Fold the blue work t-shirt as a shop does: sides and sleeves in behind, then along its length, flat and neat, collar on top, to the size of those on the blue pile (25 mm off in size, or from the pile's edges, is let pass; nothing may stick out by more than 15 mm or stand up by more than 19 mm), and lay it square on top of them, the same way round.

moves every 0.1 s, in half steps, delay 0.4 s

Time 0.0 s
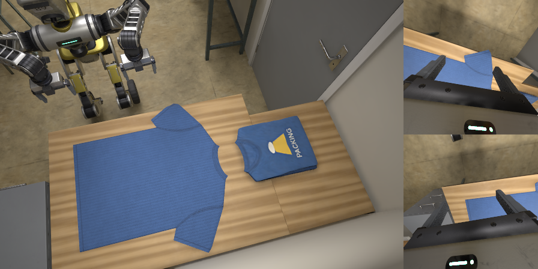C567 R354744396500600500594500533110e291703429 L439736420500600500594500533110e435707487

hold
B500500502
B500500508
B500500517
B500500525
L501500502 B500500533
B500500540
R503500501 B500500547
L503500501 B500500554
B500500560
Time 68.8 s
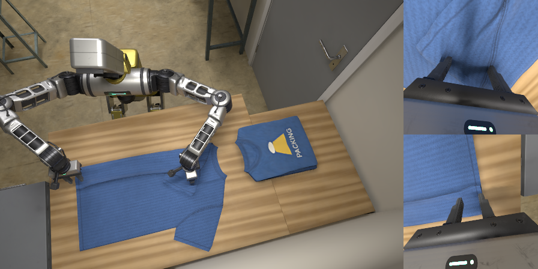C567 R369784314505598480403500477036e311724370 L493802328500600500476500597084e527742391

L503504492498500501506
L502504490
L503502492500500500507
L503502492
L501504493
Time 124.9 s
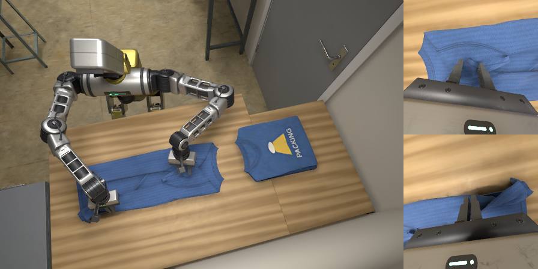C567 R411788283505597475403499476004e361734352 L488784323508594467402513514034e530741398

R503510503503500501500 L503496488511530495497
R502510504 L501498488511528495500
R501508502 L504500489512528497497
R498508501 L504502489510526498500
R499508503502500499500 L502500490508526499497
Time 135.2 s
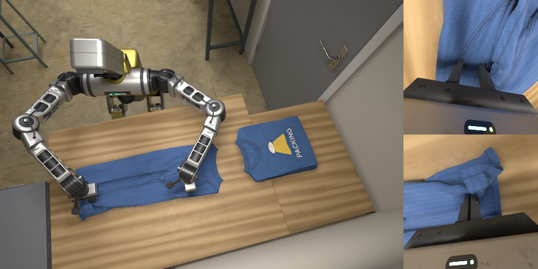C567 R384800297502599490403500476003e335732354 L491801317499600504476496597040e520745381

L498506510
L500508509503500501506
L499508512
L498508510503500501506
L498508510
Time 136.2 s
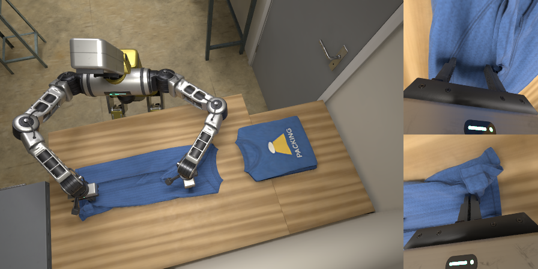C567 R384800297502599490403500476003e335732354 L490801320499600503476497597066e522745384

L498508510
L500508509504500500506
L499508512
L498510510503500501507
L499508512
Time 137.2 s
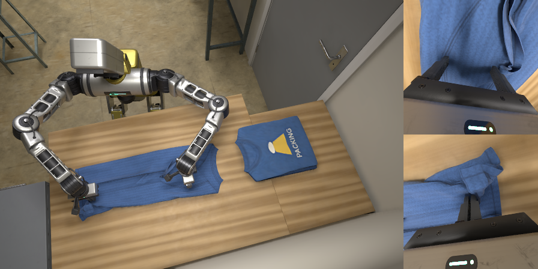C567 R384800297502599490403500476003e335732354 L489801325499600503476497597102e524745386

L499508507504500500497
hold
L500508504
hold
hold
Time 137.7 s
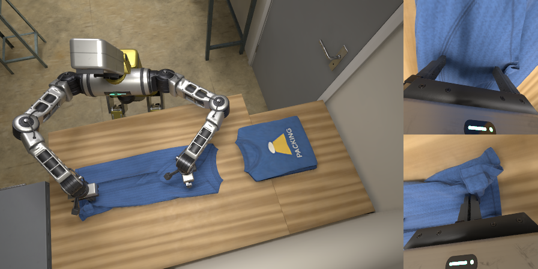C567 R384800297502599490403500476003e335732354 L489801326499600503476497597109e525745387

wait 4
L500510504
hold
hold
R497500499
R493500499
R491502500
R489502500
R487502499
R486500497
R487500499
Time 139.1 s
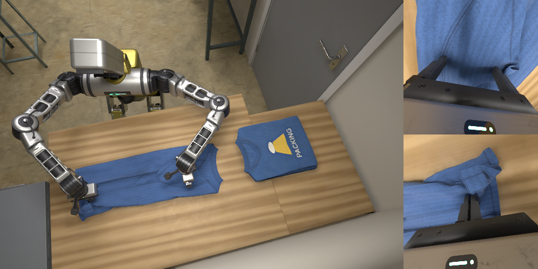C567 R383800297502599490403500476003e334732355 L489801326499600503476497597106e525745387

R485500500
R482502499
R484502498
R484502498
R484500498
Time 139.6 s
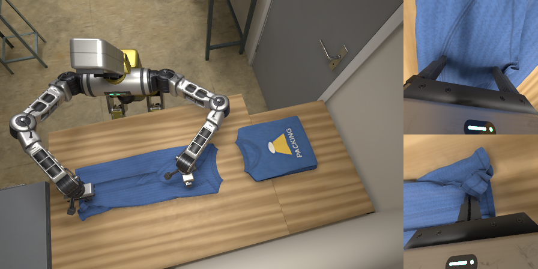C567 R379800297502599490403500476003e331732355 L489801326499600503476497597106e525745387

R484500498
R484500498
R486500497
R488500497
R488502499
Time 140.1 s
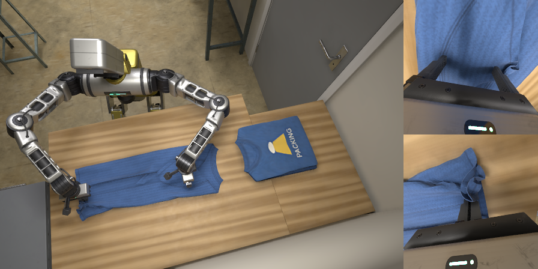C567 R375801296502599490403500476003e328733356 L489801326499600503476497597106e525745387

R491502500
R495500498
hold
hold
hold
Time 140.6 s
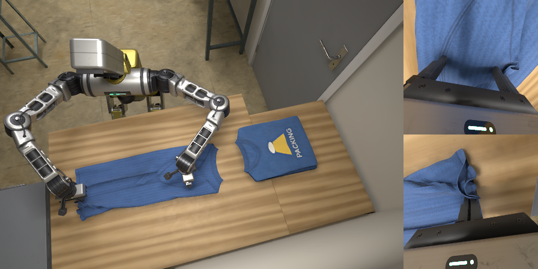C567 R371801296502599490403500476003e326733357 L489801326499600503476497597106e525745387

hold
R497500499
R495500498
R494500496
R493502494
R493502494
R491502495
R491500495
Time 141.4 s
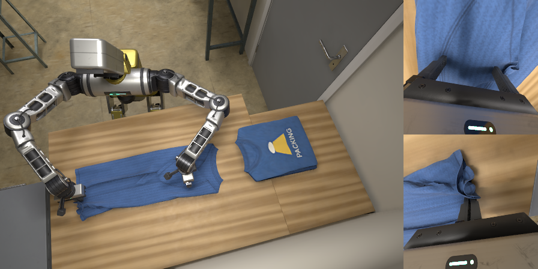C567 R370800296502599490403500476003e325733357 L489801326499600503476497597106e525745387

R489500494498502501500
R489500494
R488500492500500500500
R488502492
R486502493
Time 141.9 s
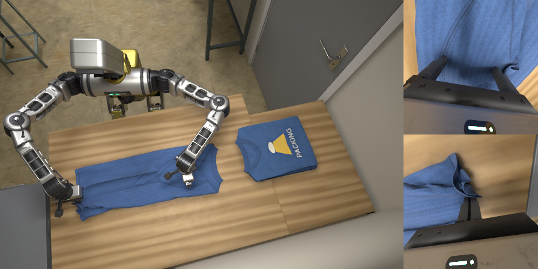C567 R367801294502599490403500476003e324734357 L489801326499600503476497597106e525745387

R483500492
R481498491497500499500
R480498489
R480498489497500499500
R483500490497500499500
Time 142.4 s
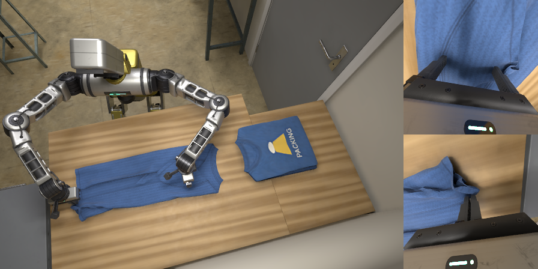C567 R364801292502599490403500477003e323735358 L489801326499600503476497597106e525745387

R485498491496500500504
R492494491496500500500
R498490490493500499506
R501482488492500497500
R501474487490500498505
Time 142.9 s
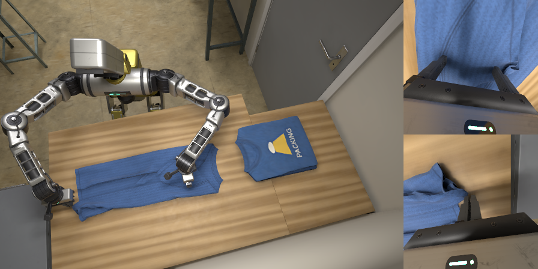C567 R358800290503599487403500477003e320735359 L489801326499600503476497597106e525745387

R503472486488500499500
R504474485488500499508
R507474486490500498500
R512476488489500496509
R517478488488500497500e501484506 L501510506
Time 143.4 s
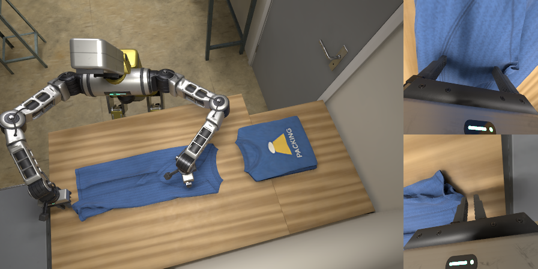C567 R358796287505598481403500477015e319734360 L489801326499600503476497597106e525745387

R521478489488500497510
R524480490488500499500
R524482490488500499508
R523484492490500498500
R521486493490500498500
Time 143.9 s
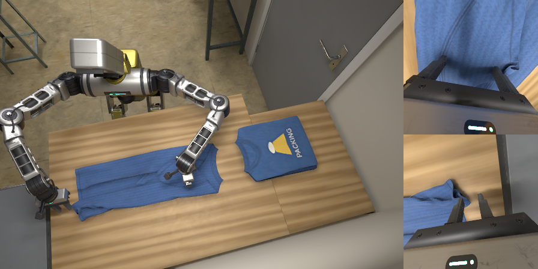C567 R360789284507595470403500477032e319731361 L489801326499600503476497597106e525745387

R513492494
hold
hold
R500500500
R502500499500502500496
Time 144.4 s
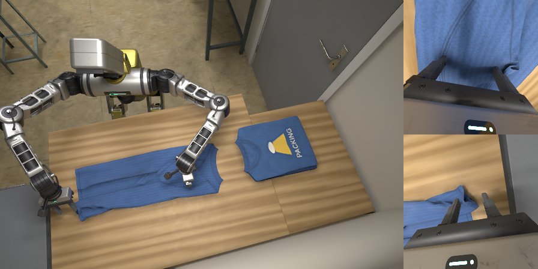C567 R367784281509591460403500477050e320728362 L489801326499600502476497597106e525745387

R506500499502510499500
R513500501504518500496
R516500502507526501500
R518500501507528501494
R520502502505530502500
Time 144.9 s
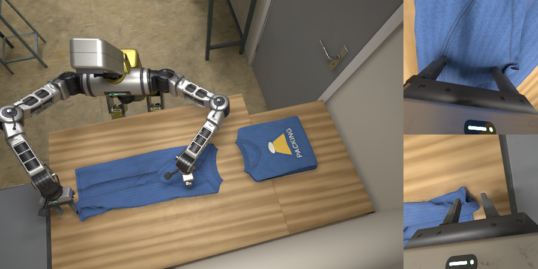C567 R367784281509591460402500478046e320728362 L489801326499600502476497597106e525745387

R522502501505532502495
R522502501505534502500
R522504501503536503494
R524504500502536504500
R524504500502536504494
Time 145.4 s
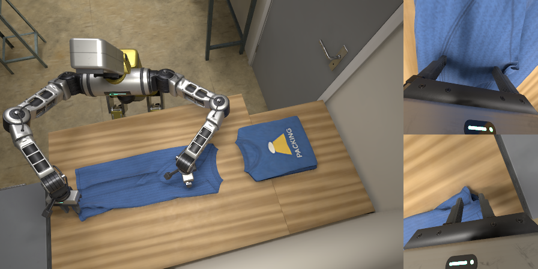C567 R372784282498593464400500503031e329726359 L489801326499600502476497597106e525745387

R522504501502534504500
R522506501502534504495
R522506501500534504500
R522506501498532505496
R520508500498528505500e538520492
